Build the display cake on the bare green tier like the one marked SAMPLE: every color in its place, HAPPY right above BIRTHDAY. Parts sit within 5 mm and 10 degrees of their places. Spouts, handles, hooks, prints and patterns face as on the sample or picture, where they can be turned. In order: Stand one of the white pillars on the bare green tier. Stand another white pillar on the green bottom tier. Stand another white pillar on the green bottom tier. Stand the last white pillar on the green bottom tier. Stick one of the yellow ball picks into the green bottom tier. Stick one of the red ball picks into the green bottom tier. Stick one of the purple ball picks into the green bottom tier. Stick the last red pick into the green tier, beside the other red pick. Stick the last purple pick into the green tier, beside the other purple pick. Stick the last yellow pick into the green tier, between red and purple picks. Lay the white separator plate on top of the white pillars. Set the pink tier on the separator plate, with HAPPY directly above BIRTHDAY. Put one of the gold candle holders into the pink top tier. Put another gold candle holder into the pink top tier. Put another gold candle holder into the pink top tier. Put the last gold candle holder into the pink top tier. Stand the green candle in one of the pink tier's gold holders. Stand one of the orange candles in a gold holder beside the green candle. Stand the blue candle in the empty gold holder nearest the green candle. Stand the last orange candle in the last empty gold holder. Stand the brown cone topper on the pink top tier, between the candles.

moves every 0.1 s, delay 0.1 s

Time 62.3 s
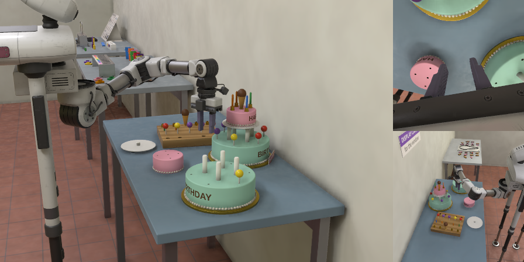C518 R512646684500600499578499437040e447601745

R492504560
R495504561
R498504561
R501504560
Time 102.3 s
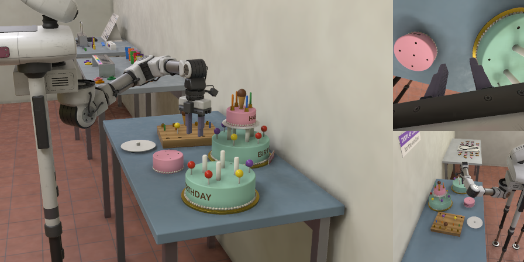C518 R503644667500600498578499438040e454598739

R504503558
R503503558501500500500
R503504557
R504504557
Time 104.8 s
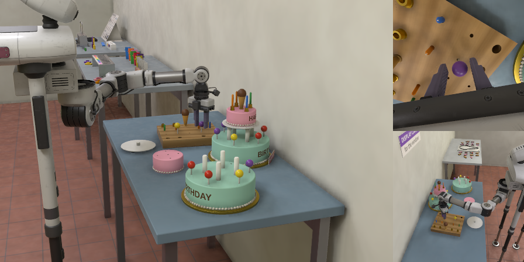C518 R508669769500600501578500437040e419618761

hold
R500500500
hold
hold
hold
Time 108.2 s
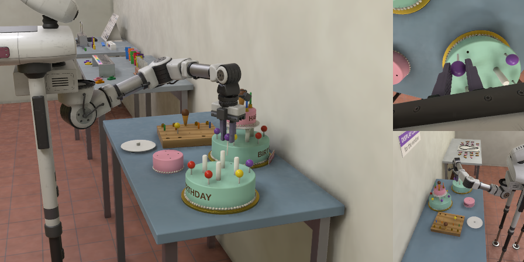C518 R532645648501600503578501438024e473596714

hold
hold
hold
hold
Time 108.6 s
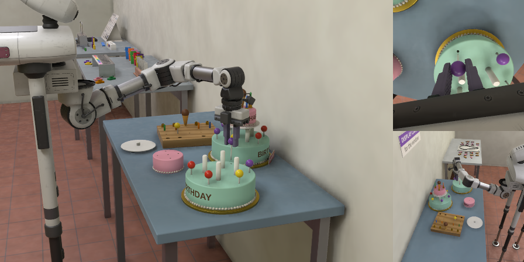C518 R534646644502600502578500438024e475597710

R500503501499500499500
R500506501
R500507502499500499500
R500506500
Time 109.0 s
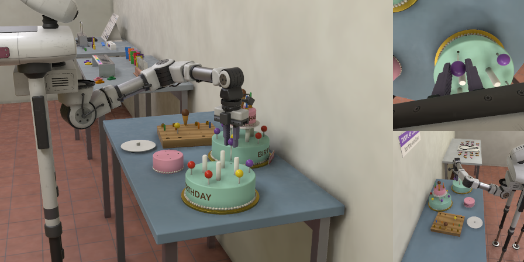C518 R534647644503600502578499438024e475598711

R500505500
R500504500
R500504500
R500505500
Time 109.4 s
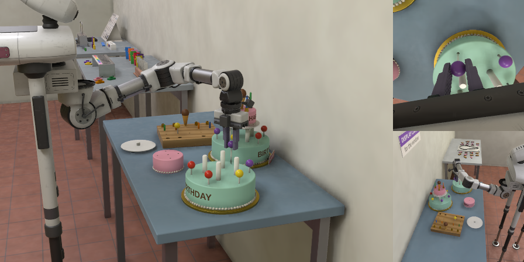C518 R534649644503600501578498438024e475599712

R500509500
R500514500
R500517500
R500519500
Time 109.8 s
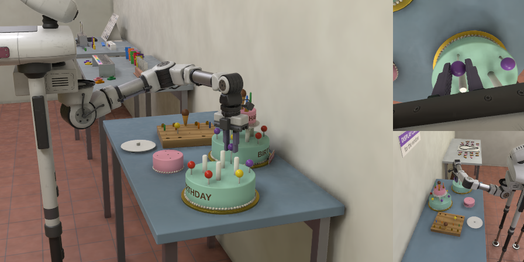C518 R534652644504600501578498438024e475600713

R500519500
R499518500
R499513500
hold
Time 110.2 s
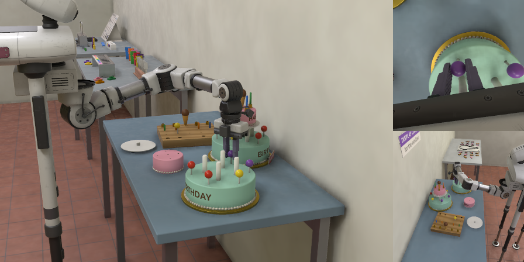C518 R534658644503600501578498438024e476603713

hold
R501501500500500500500
hold
hold
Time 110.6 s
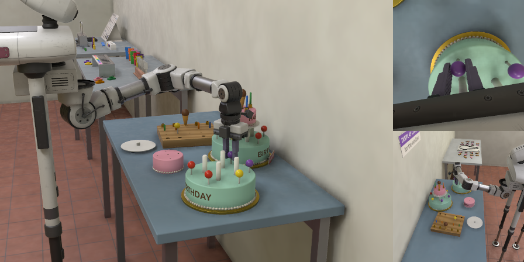C518 R534659644504600501578498437024e476603713

hold
R500500500
hold
hold
hold
R500500500500500500516
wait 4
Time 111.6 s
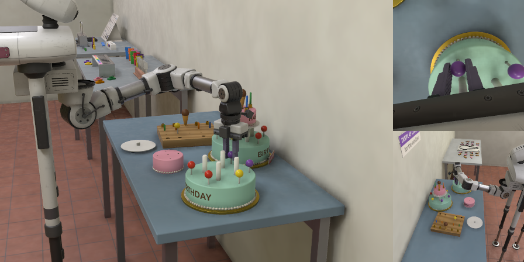C518 R534659644504600501578498438024e476603713

hold
hold
R500496500
R500488500500500501500
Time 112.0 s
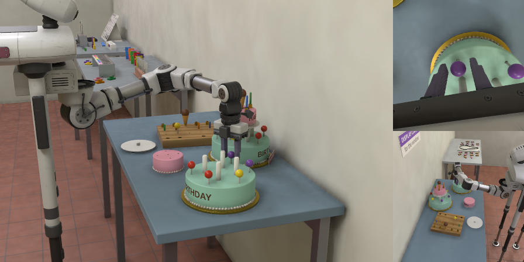C518 R534659644504600501578498438040e476603713

R498475504
R496463509
R491463523
R485473537
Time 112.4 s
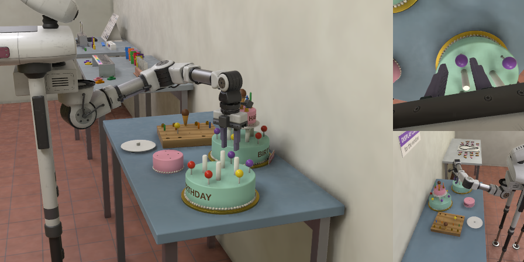C518 R533648647503600501578498438040e474599714

R480487549
R478497553
R477502554500500501500
R477504554
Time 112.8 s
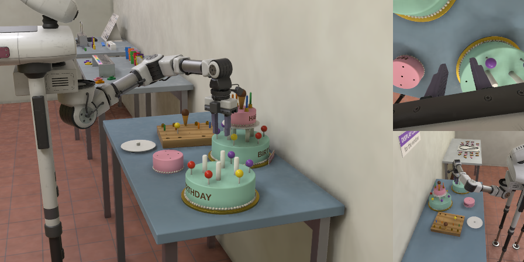C518 R525643666503600501578498438040e464596728

R478504555
R478504554500500501500
R478504554
R477504554
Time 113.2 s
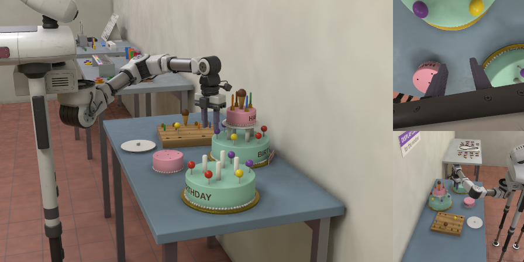C518 R516644687503600501578499438040e449598743

R477504554500500501500
R477504554
R478504554
R478504554
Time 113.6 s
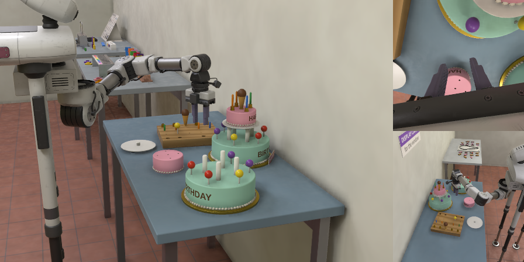C518 R506646709502600501578499438040e432601754

R478504554
R478504554500500501500
R478504554
R477505554
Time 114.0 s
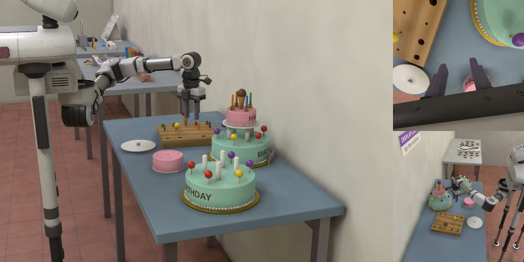C518 R497648730501600500578499437040e416605760

R477505554e464504505
R478506554e465493501
R479513551e470495500
R480522548e475505501
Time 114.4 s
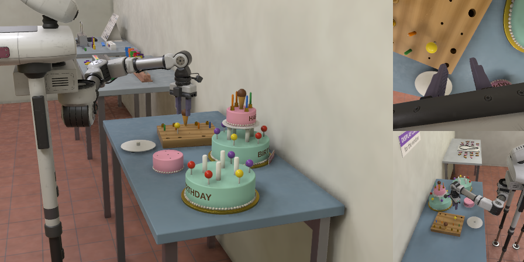C518 R488650752501600500578500437040e401607762

R485533535500500501500
R491539520
R497537507
R499529502
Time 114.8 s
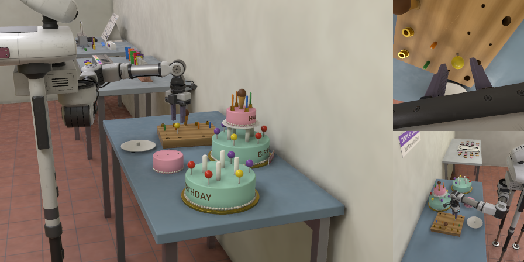C518 R483663764500600500578500437040e394611763

R500517500
hold
R501501499
hold
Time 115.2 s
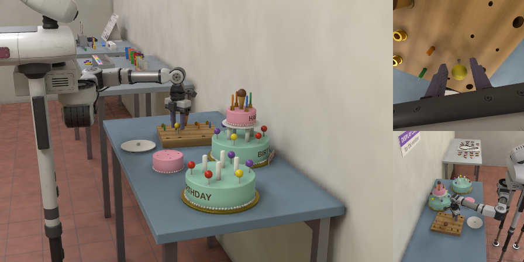C518 R482669764500600501578500437040e393615763

hold
R499500499
R499500498
hold
hold
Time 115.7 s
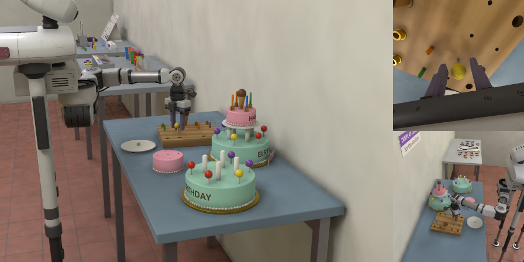C518 R482669764500600501578500437040e393615763

hold
R500500500500500500477
hold
hold
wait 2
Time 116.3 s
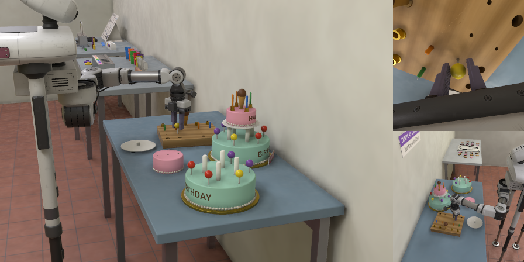C518 R482669764500600501578500437025e393615763

hold
R500495500
R500485500
R500471500500500500490
R500459499
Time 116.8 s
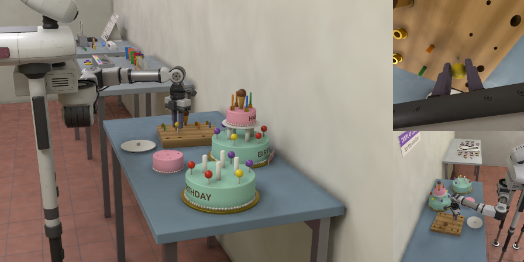C518 R482667764500600501578500437024e393614763

R502455491
R505457477
R508467462
R510480452
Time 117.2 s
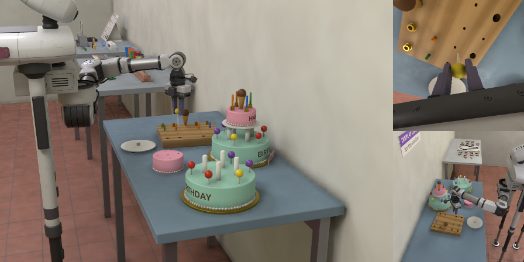C518 R483650760500600501578500438024e395605761

R512491446499500501500
R513497444
R513499443
R513500443499500500500
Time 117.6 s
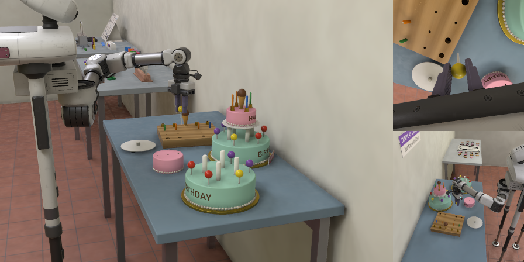C518 R488645739499600500578501438024e402600760

R512500443
R512499444498500501500
R513499444
R513500444e536487486
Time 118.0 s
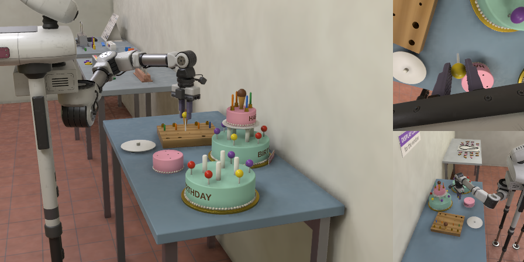C518 R493645717499600499578501438024e415597757

R512500444e537488484
R512499444499500500500e539492482
R513499443e546507483
R513500443499500501500e547509480
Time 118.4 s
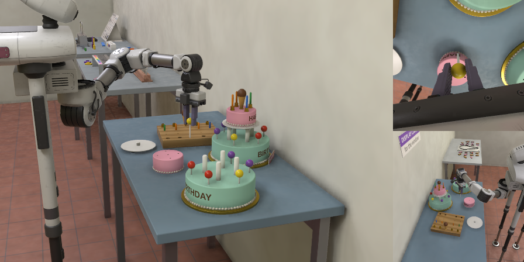C518 R498644694498600498578501438024e430593751

R513500444
R512500444499500500500
R512499444499500500500
R512500444
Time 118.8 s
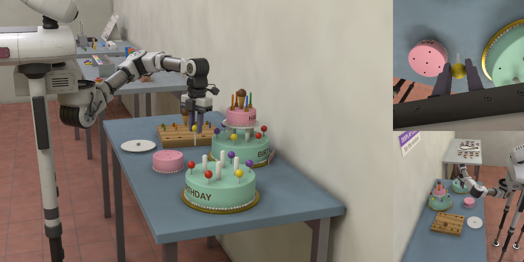C518 R504644672497600498578501438024e448594742

R512501447499500500500e539509467
R511502451499500500500e536514469
R509504461
R506506473
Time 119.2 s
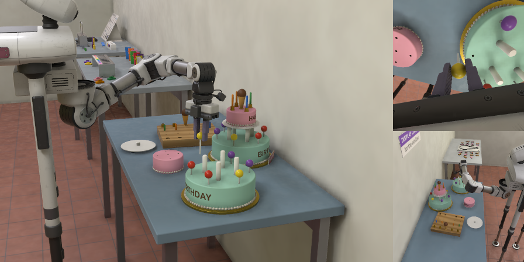C518 R509645650497600496578500438024e463596728

R503506485
hold
hold
hold
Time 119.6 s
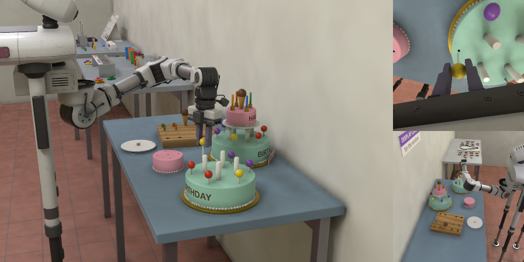C518 R510647643497600496578500438024e468597722

R500500500
hold
R501503500499500499500
R501505500
R501506500
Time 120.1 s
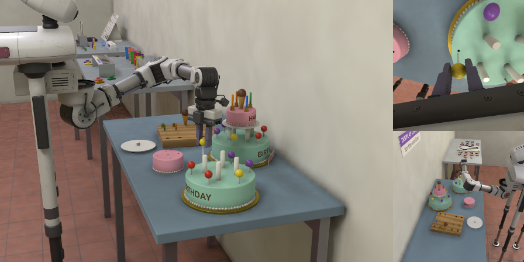C518 R511647643497600496578499438024e468597723

R500505499
R500505499
R500504500
R500504501500500499500
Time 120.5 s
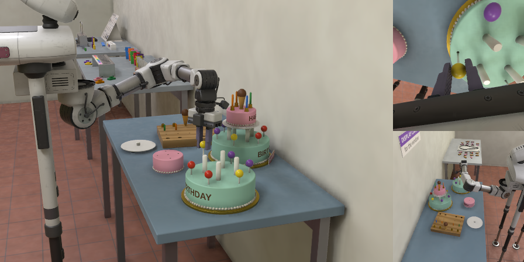C518 R511649643498600495578499438024e468598723

R500505500
R500509500
R500514500
R500517500
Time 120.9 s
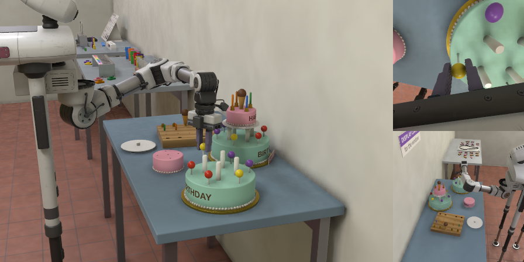C518 R511651643499600495578498438024e468599724

R500518500
R500519500
R500518500
R500512500
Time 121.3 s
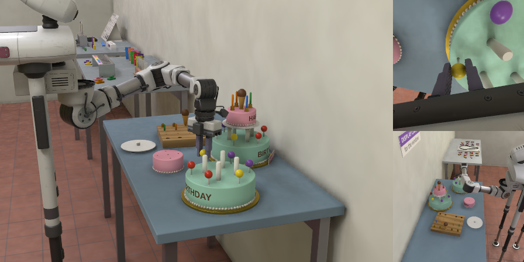C518 R511657643499600495578498438024e469602724

hold
hold
R501501500500500500500
hold
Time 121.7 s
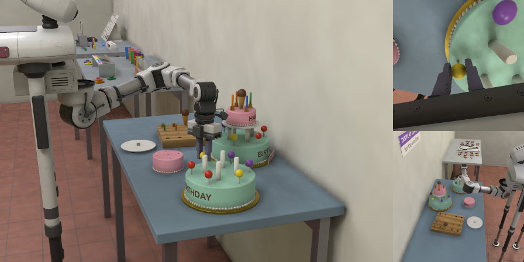C518 R511659643499600495578498438024e469603724

hold
hold
R500500500500500500500
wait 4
R500500500500500500512
hold
hold
hold
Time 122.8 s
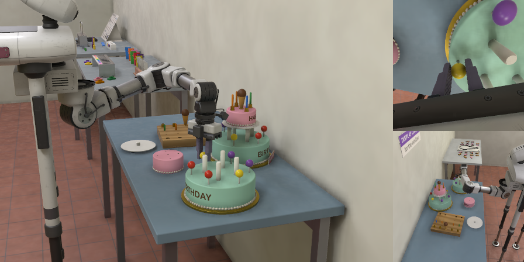C518 R511659643499600495578498438024e469603724

hold
hold
R500496500
R500490500
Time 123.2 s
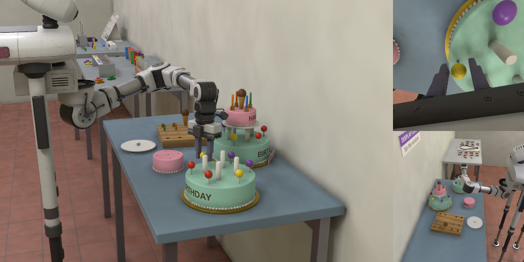C518 R511659643499600495578498438036e469603724

R499478502
R497464504
R491462514500501500500
R481472528
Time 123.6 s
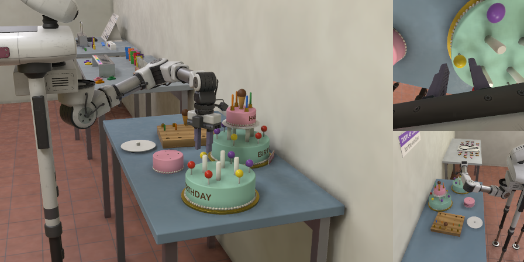C518 R510648644499600495578498438036e468599724

R473489541501502500500
R470502546501502500500
R469510547501502500500
R469514547501502501500
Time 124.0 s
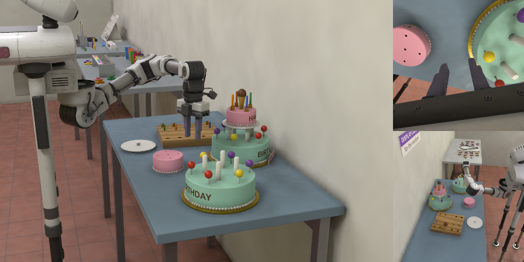C518 R499645659499600496576498436036e456597736

R469514546501502501500
R469515546501502500500
R469514546501502500500
R469514546500502500500
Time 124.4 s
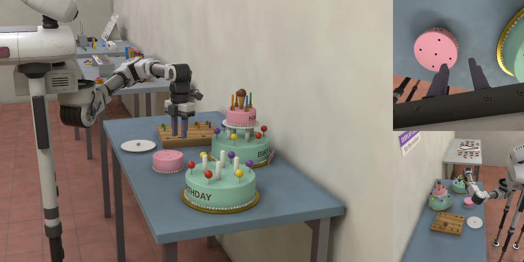C518 R487651678499600497575499433036e439603751

R469514546500502500500
R469515546501502500500
R469514546501503500500
R470514546
